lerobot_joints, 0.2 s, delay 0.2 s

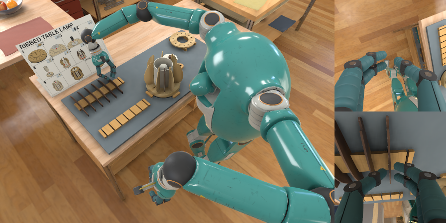R joints 85 61 -93 52 -56 82 -29, 522 -376 81, -22 27 -94, -86 -51 6, 12, tips 0 -15 146, 12 15 147, -12 14 147. L joints 96 101 -74 114 111 -75 132, 427 339 295, 21 -20 -96, 10 -97 22, 13, tips 0 16 146, 12 -15 147, -12 -14 147. Torso joints 473. Base. Camera 458 537 953, -17 -56 -81, -97 26 2
{"right_j1.pos": 85.1, "right_j2.pos": 61.4, "right_j3.pos": -93.1, "right_j4.pos": 52.2, "right_j5.pos": -55.7, "right_j6.pos": 82.1, "right_j7.pos": -28.8, "right_grip.pos": 10, "right_thumb_x.pos": 0.0, "right_thumb_y.pos": -15.2, "right_thumb_z.pos": 145.9, "right_index_x.pos": 11.5, "right_index_y.pos": 14.6, "right_index_z.pos": 147.0, "right_middle_x.pos": -11.5, "right_middle_y.pos": 14.3, "right_middle_z.pos": 146.6, "left_j1.pos": 96.3, "left_j2.pos": 100.6, "left_j3.pos": -73.9, "left_j4.pos": 113.9, "left_j5.pos": 110.8, "left_j6.pos": -75.1, "left_j7.pos": 132.3, "left_grip.pos": 10, "left_thumb_x.pos": 0.0, "left_thumb_y.pos": 15.5, "left_thumb_z.pos": 145.8, "left_index_x.pos": 11.5, "left_index_y.pos": -14.8, "left_index_z.pos": 147.2, "left_middle_x.pos": -11.5, "left_middle_y.pos": -14.0, "left_middle_z.pos": 146.5, "t1.pos": 473.3, "forward.pos": 0.0, "left.pos": 0.0, "turn_left.pos": 0.0}

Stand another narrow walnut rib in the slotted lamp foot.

{"right_j1.pos": 83.8, "right_j2.pos": 60.3, "right_j3.pos": -93.1, "right_j4.pos": 51.0, "right_j5.pos": -55.9, "right_j6.pos": 81.2, "right_j7.pos": -29.5, "right_grip.pos": 10, "right_thumb_x.pos": 0.0, "right_thumb_y.pos": -14.6, "right_thumb_z.pos": 145.8, "right_index_x.pos": 11.5, "right_index_y.pos": 14.1, "right_index_z.pos": 147.0, "right_middle_x.pos": -11.5, "right_middle_y.pos": 14.4, "right_middle_z.pos": 146.5, "left_j1.pos": 96.3, "left_j2.pos": 100.6, "left_j3.pos": -74.0, "left_j4.pos": 113.9, "left_j5.pos": 110.8, "left_j6.pos": -75.1, "left_j7.pos": 132.3, "left_grip.pos": 10, "left_thumb_x.pos": 0.0, "left_thumb_y.pos": 15.5, "left_thumb_z.pos": 145.7, "left_index_x.pos": 11.5, "left_index_y.pos": -14.9, "left_index_z.pos": 147.1, "left_middle_x.pos": -11.5, "left_middle_y.pos": -14.0, "left_middle_z.pos": 146.5, "t1.pos": 473.2, "forward.pos": 0.0, "left.pos": -0.1, "turn_left.pos": 0.0}
